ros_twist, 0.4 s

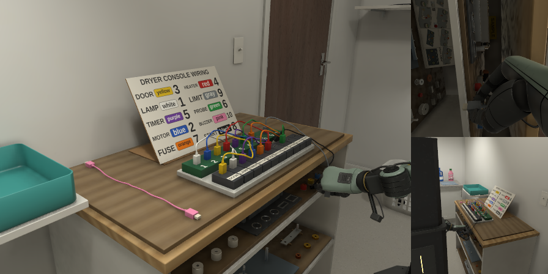R 245 -387 726, -66 -40 -63, 35 -91 21, 2, tips 18 41 148, 23 71 150, 8 53 77, -13 50 70. Base. Camera 1303 -68 1267, -74 -59 -32, -63 78 0

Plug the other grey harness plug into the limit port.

twist: {linear: {x: 0.019, y: 0.082, z: 0.097}, angular: {x: -0.03, y: -0.11, z: 0.22}}
gripper: {position: 0.000}
thumb: {thumb_x: 0.000, thumb_y: 0.000, thumb_z: 0.000}
index: {index_x: 0.000, index_y: 0.000, index_z: 0.000}
middle: {middle_x: 0.000, middle_y: 0.000, middle_z: 0.000}
ring: {ring_x: 0.000, ring_y: 0.002, ring_z: -0.004}
cmd_vel: {linear: {x: 0.000, y: 0.000}, angular: {z: 0.000}}
